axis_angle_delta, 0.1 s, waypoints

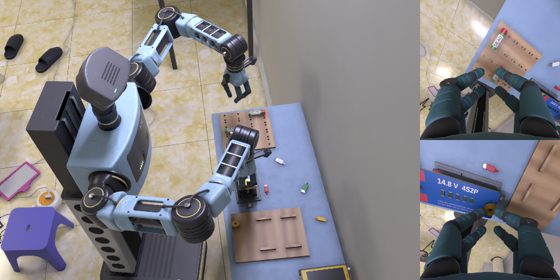R 427 -13 112, -7 -4 -100, 48 -88 0, 13, tips 18 -15 131, 19 14 131, -19 14 131, -19 -15 131. L 386 324 151, 0 -1 -100, 70 -71 1, 17, tips 19 17 131, 19 -17 131, -19 -17 130, -19 17 131. Base. Camera 531 -813 1411, -14 59 -80, 99 11 -9

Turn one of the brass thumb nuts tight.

right position: 1.7 -1.0 0.0; rotation: 0.00 0.00 1.00 63.9; gripper: 1.4; thumb: 0.0 -0.1 0.1; index: 0.0 -0.1 0.0; middle: 0.0 0.0 0.0; ring: 0.0 0.1 -0.1
left position: 0.0 0.0 0.0; rotation: -0.97 0.25 -0.02 0.4; gripper: 1.7; thumb: 0.0 0.0 0.0; index: 0.0 -0.1 0.0; middle: 0.0 0.1 0.0; ring: 0.0 -0.1 0.0
base: 0.0 0.0 0.0
